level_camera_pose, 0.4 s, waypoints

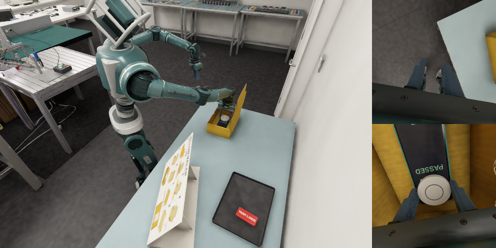R 263 895 1093, 0 100 0, -91 0 41, 56. L 70 708 1329, 10 99 5, 46 0 -89, 30. Base. Camera 926, -1 66 75, 100 1 0
R566724523500600500409500541056 L518677582510599505546500411030 B500500500

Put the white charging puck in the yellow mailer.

R566724523499600500409499542070 B501500500
